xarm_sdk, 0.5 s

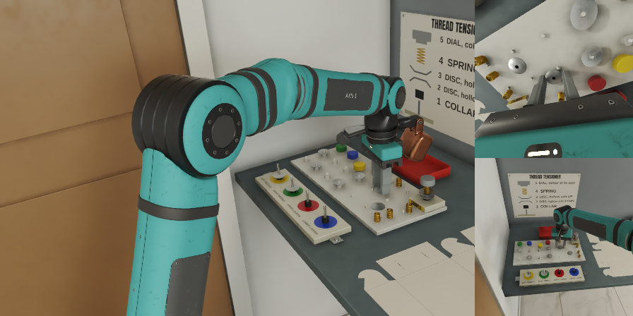R 723 371 25, 0 0 -100, 16 99 0, 31. Camera 163 -444 600, 24 87 -43, 94 -32 -14
arm.set_servo_cartesian([722.9, 370.7, 25.4, -179.9, 0.0, 170.8])
arm.set_gripper_position(240)

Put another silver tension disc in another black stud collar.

arm.set_servo_cartesian([630.2, 385.1, 76.0, -179.9, 0.1, 170.8])
arm.set_gripper_position(194)
